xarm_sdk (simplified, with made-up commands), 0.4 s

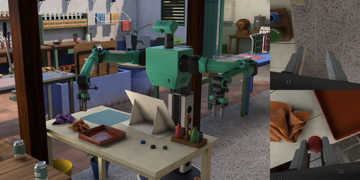R 740 -209 182, 0 0 -100, 26 97 0, 28. L 382 638 230, -1 0 -100, 18 98 0, 44. Base. Camera 2198 1655 887, -71 -67 -24, -68 73 -1
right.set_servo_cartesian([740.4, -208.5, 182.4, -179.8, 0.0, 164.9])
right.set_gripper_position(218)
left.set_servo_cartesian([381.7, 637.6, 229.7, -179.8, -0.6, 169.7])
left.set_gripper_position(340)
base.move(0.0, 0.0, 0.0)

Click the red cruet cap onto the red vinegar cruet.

right.set_servo_cartesian([708.7, -176.0, 253.0, -179.9, -0.2, 164.9])
right.set_gripper_position(7)
left.set_servo_cartesian([381.8, 637.8, 229.7, -179.8, -0.6, 169.8])
